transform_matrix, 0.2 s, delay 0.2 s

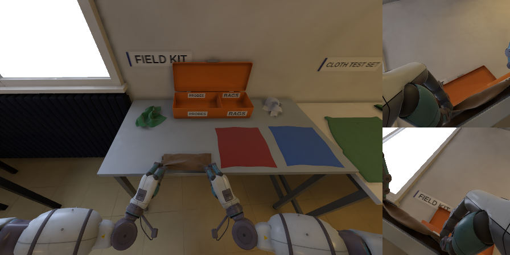R 504 -79 850, 84 31 -45, 42 17 89, 0, tips 21 55 151, 29 70 154, 6 68 153. L 505 131 854, 85 -30 -44, -42 14 -90, 0, tips 22 -58 149, 30 -69 153, 6 -69 153. Base. Head 0 45. Camera 196 0 1447, 71 0 -71, 0 -100 0
right matrix: -0.351 0.421 0.836 0.504 0.936 0.166 0.309 -0.079 -0.008 0.892 -0.453 0.850; gripper: 0.000; thumb: 0.021 0.055 0.151; index: 0.029 0.070 0.154; middle: 0.006 0.068 0.153
left matrix: -0.333 -0.418 0.845 0.505 -0.943 0.141 -0.302 0.131 0.007 -0.898 -0.441 0.854; gripper: 0.000; thumb: 0.022 -0.058 0.149; index: 0.030 -0.069 0.153; middle: 0.006 -0.069 0.153
base: 0.000 0.000 0.000
head: 0.001 0.786

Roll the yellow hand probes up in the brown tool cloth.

right matrix: -0.351 0.441 0.826 0.501 0.936 0.174 0.305 -0.079 -0.009 0.880 -0.474 0.845; thumb: 0.024 0.075 0.141; index: 0.029 0.053 0.147; middle: 0.006 0.062 0.150
left matrix: -0.333 -0.441 0.833 0.501 -0.943 0.148 -0.299 0.131 0.008 -0.885 -0.465 0.849; thumb: 0.025 -0.074 0.142; index: 0.030 -0.055 0.147; middle: 0.006 -0.063 0.150
